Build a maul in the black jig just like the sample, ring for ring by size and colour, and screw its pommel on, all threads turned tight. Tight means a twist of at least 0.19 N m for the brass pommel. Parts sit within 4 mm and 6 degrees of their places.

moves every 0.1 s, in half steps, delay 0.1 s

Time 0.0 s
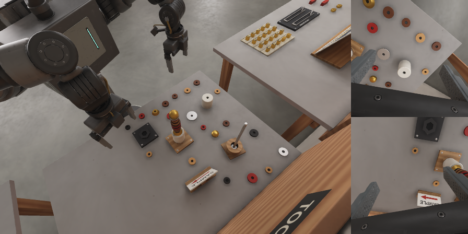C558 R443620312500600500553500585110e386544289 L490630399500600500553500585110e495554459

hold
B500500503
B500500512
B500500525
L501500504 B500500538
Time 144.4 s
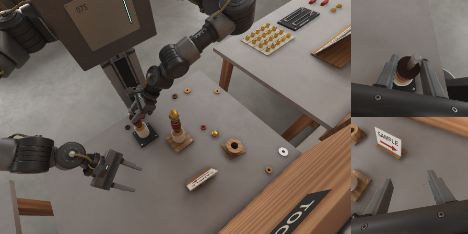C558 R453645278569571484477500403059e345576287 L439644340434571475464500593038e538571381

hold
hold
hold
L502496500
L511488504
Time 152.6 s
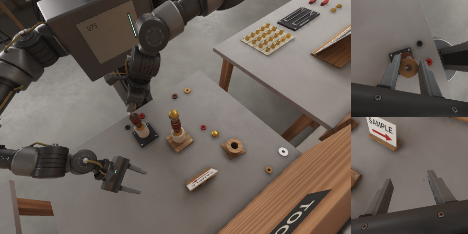C558 R453661278569571484477500403059e345591287 L442626341450587496490499600031e528552380

L482504499
L490506500
L496508501
L500510502
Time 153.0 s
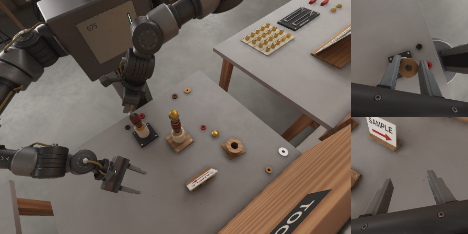C558 R452661278569571484477500403059e345591287 L439627340450587495490500600031e525552378

L500512502
L500512500
hold
hold
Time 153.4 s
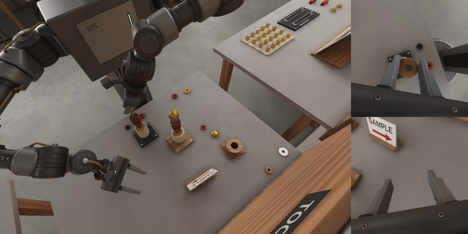C558 R452661278569571484477500403059e345591287 L439629340450587495490500600031e525554377

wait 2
L500512500
L500526500
L500546500
L502558500
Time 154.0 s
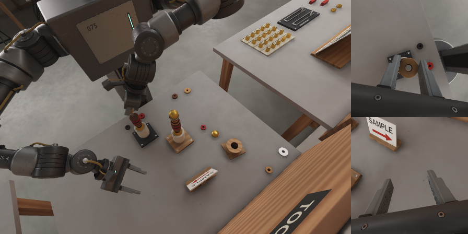C558 R452661279569571484477500403059e345591287 L439632340450587495490500600031e525556376

L500552502
L500534500498500500516
L500516500
hold
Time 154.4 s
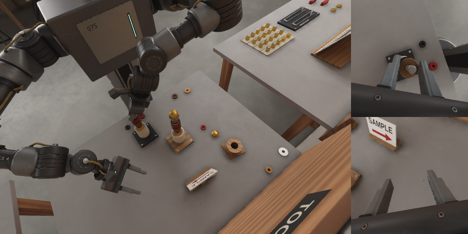C558 R453661278569571484477500403059e345591287 L439641340450587495490500600031e525563374

hold
L502498500
L508488501
L516474501
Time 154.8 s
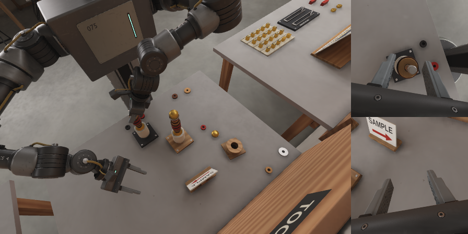C558 R452661278569571484477500403059e345591287 L439642340450587495490500600047e526563374

L530454491500496500500
R500496502500500500494 L547440478500490502500
R502480502500496500500 L569444448499480504500
R503460507500492500500 L584460420501470504500
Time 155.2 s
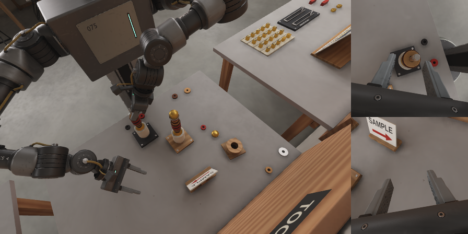C558 R452660279569570484477500403059e345591287 L445634338450586493487501599047e530558379

R508428524500482500500 L595474406499464504500e526494523
R511402547500472500500 L601484405499460506500e528500524
R521396573500466502500 L606492412497458506500
R526404599500460502500 L614500416495454505500
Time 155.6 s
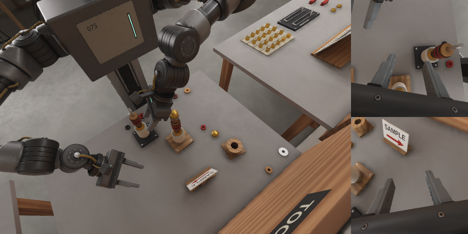C558 R454647283571570492489500401053e343584287 L464627320450585481464500593047e536556384

R533422616500456500500 L619510423495452505500
R533438624502452500500e548456493 L621518429495450505500
R534454633502450500500 L624524434495448505500
R533466639500448500500 L625530442493446505500
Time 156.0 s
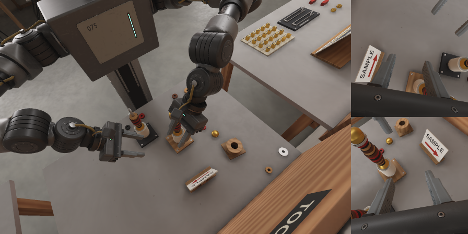C558 R460630306569571514520500402053e350574285 L489628304456582462434500575047e542561388

R534480643500446500500 L627538451493446503500
R534490641502446500500 L630542458491446502500
R532506641502446500500e608494500 L631548466491446502500
R531516638500446500500 L629556474491446502500
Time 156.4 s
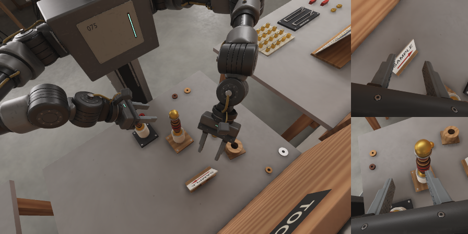C558 R466625335559571538554500416053e368570284 L516636293472579445411500545047e548570392

R529526636500446500500 L626560481492448500500
R528536633502446500500 L626564489492450500500
R525550625502448500500 L623568497492452500500
R524562619500450500500 L620574502492454499500
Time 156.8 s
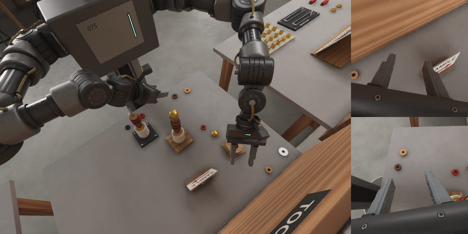C558 R472630364540571558583500444053e394572287 L543648289493575434400500510047e551581395

R521576612500450500500e626544554 L617580508494456499500
R519586601500452498500 L608582512494460499500
R514602586500456498500 L591580515494466497500
R511610569500460500500 L570574515496474497500
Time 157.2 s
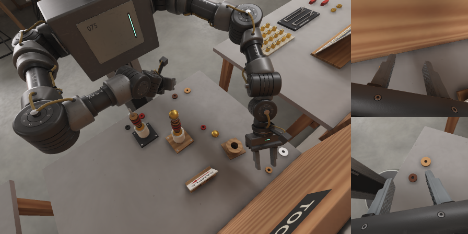C558 R477646387516571569597500477053e420581298 L568664290514572432402499478047e551594396

R507616550500464500500 L543556510496482497500
R502614533500470500500 L519536506498490498500
R499590516500478500500 L506518503
R497558504498486498500 L500504500500498500500
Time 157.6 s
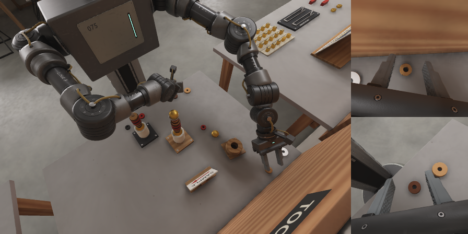C558 R479670399497570571600501504053e436596311 L578676293525571434406500465047e549603396

R498526500
R500508500
hold
hold
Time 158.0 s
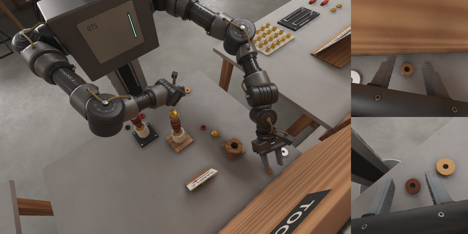C558 R479678400493571570599500510053e438600315 L578677293525571434407500464047e549603396

R497518504
R497538507
R499548508502500502500
R501544504502500500460
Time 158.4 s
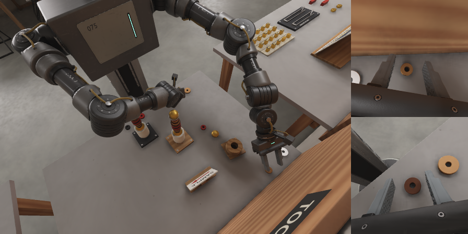C558 R478683401493571570599500510053e438602316 L578677293525571434407500464047e549603396

R500530502500500500460
R498510500498500500460
R498500500498500500460
R500500500500500500467
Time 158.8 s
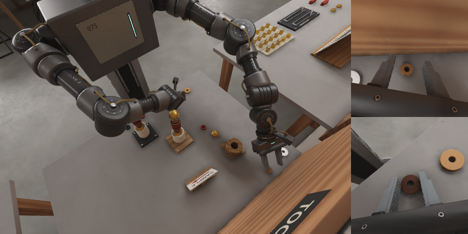C558 R478688401492571570599500510032e439607318 L578677293525571434407500464047e549603396

R500500500
R500496500
R498480498500502500500
R499460496500504500500
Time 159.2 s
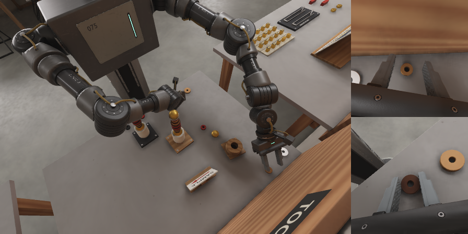C558 R478687401492571571599500510031e439606318 L578677293525571434407500464047e549603396

R494424487500508500500
R486396475500510500500
R477380461500514500500
R471378450502516500500e441418434
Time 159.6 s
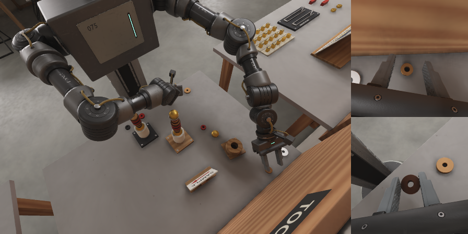C558 R477670397497571570600500504031e435598311 L578677293525571434407500464047e549603396

R465382438502516500500
R460388431502516500500
R455396424500518500500
R453402418500520502500
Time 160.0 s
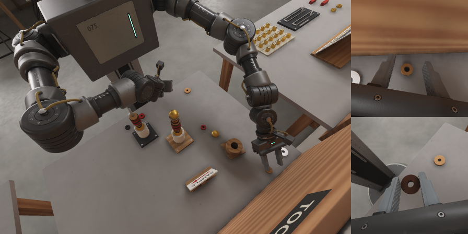C558 R469646384507571570600500491031e419581297 L578677293525571434407500464047e549603396

R447412413502520502500
R444416408502520500500
R441426403500518500500
R440436397500518500500e363456484
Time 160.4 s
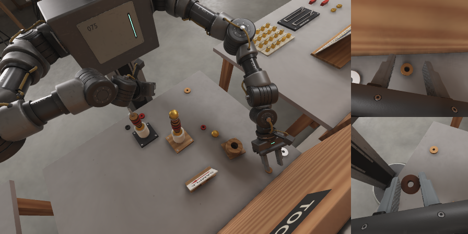C558 R458627365517571569597500476031e394569287 L578677293525571434407500464047e549603396

R437448392502518502500e363468492
R433462390502516502500e371480502
R434492396500514500500e387498507
R440518409500512500500
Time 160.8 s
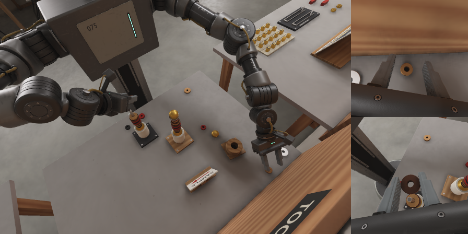C558 R445618343525570566593500464031e366562285 L578677293525571434407500464047e549603396

R464536452500508502500 L500500500
R491536494500506502500
R506524511
R505510505
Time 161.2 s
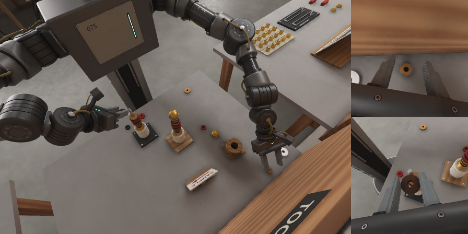C558 R439624335529571565591501459031e353565286 L578677293525571434407500464047e549603396

hold
hold
hold
hold
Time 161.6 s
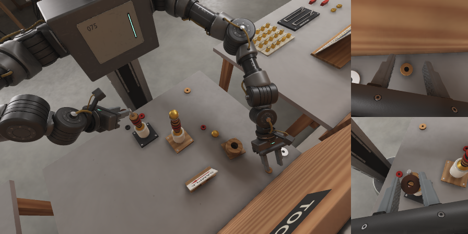C558 R439625335529571565591501459031e354566286 L578677293525571434407500464047e549603396

R506500513
R510500524
R513502529
R513504527
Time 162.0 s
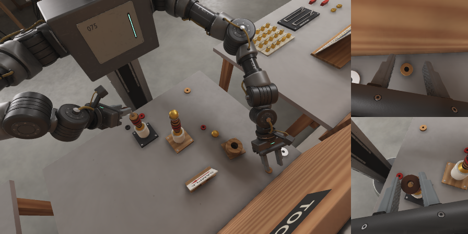C558 R440625338529571565591501459031e355566285 L578677293525571434407500464047e549603396

R510506520
R504506513
R501508504
R500510500
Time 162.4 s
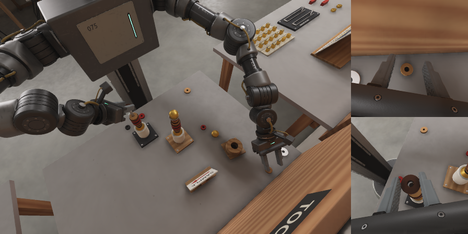C558 R442626342529571565591501459031e358567285 L578677293525571434407500464047e549603396

R500512500
R500512500
hold
R500502500
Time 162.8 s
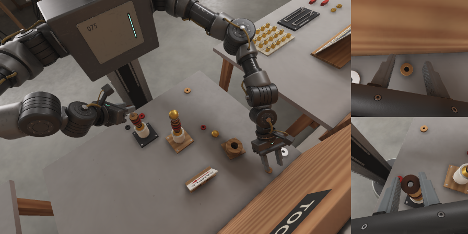C558 R442628342529571565591501459031e359569285 L578677293525571434407500464047e549603396

hold
hold
R500508500 L500510498
R500520500 L499520494
R500538500 L499538494
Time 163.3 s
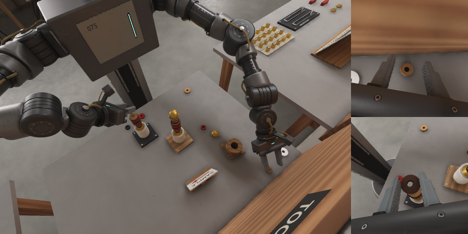C558 R442630342529571565591501459031e359569284 L578678293525571434407500464047e548604395

R500550500e509522496 L499548494
R500546500 L500544498
R500530500500500500516 L500528498500500500460
R498514502 L500514502500500500460
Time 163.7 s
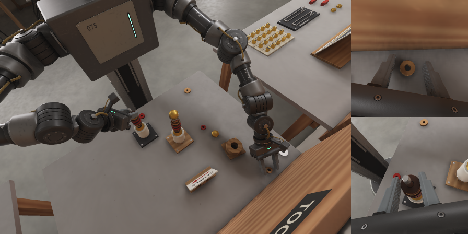C558 R442639342529570565591501459031e361573284 L578687292525571434407500464047e543610392

L498502500500500500460
L500498500500500500467
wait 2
R500498498
R498490491 L500496502
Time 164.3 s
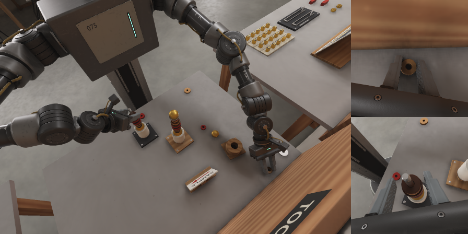C558 R442640342529571565591501459047e361575284 L578688291525571434407500464026e541611391

R493482482 L500492502
R489470461500506500500 L502492500
R489468441500514500500
R501490421500532500500
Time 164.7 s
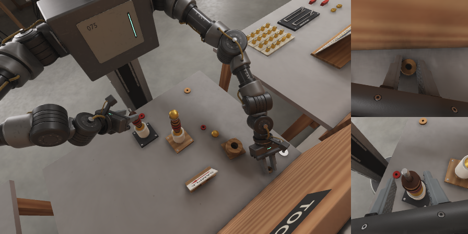C558 R441636338530571564590501457047e357572284 L579687292525571434407500464026e542610391

R516516407500550500500 L498498500
R522532406500560500500
R523536413498564500500e453524509
R522534419498564500500 L500500500
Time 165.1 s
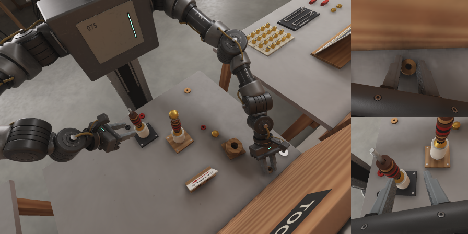C558 R443637320548570552573501432047e346575286 L578686292525571434407500464026e542610391

R521534423500564500500
R521534423500562500500
R519536422498564500500
R519538420498564500500
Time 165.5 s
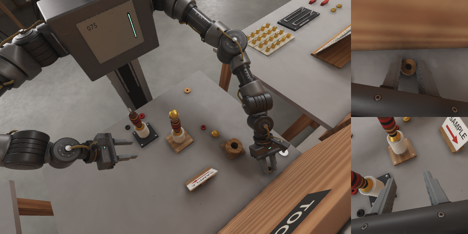C558 R447645303566571526535501406047e340581288 L578686292525571434407500464026e542610391

R519540420500562500500
R518540424500554500500
R515538432498544500500e522520494
R510530449498530500500e517514495
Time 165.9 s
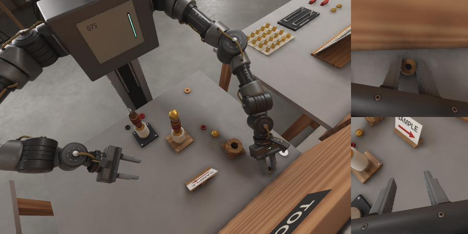C558 R451653286570571496493501400047e342586287 L578686292525571434407500464026e542610391

R506522469498520500500e517512497
R503510486e508508500
Re504498499
R500500502500500500500 Le502498500
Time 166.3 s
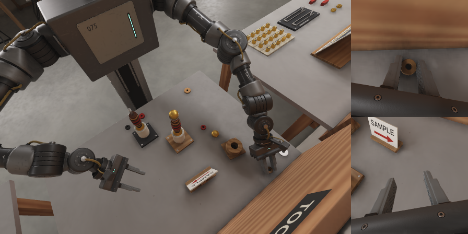C558 R452658279569571484477500403047e345589287 L578687292525571434407500464026e542610391

hold
R502498500
R500500500
R500492500e500498500 L500492500e500492500
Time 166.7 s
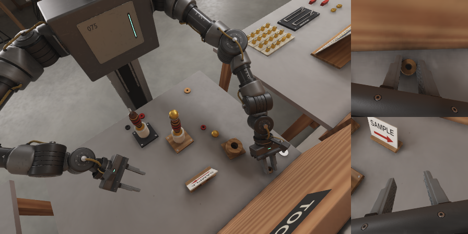C558 R452658279569571484477500403047e345588286 L578686292525571434407500464026e543610391

R500478500e498484502 L500480500e500478500
R500464502e500468500 L500462502e502464502
R500452502e500456500 L500452502e504454503
R500448502e500454500 L500448502e506452503
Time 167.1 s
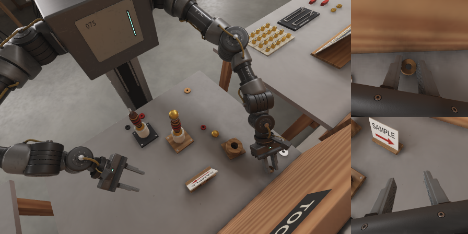C558 R453654279569571484477500403047e345585286 L578682291525571434407500464026e543606391

R500454500e500456500 L500454500e504456503
R500462500e500462500 L500462500e500462500
R500462500e500462500 L500462500e498462500
R500458500e500458500 L500458500e500458500
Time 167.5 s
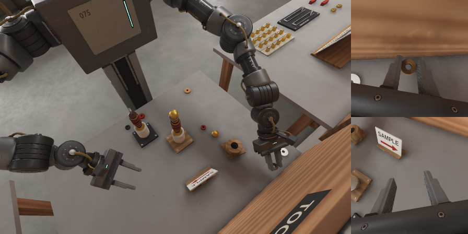C558 R453644279569571484477500403047e345575286 L578673292525571434407500464026e544596392

R500460500e500460500 L500460500e500460500
R500462500e500464500 L500462500e500462500
R500466500e500466500 L500466500e500464500
R500468500e500466500 L500466500e500466500
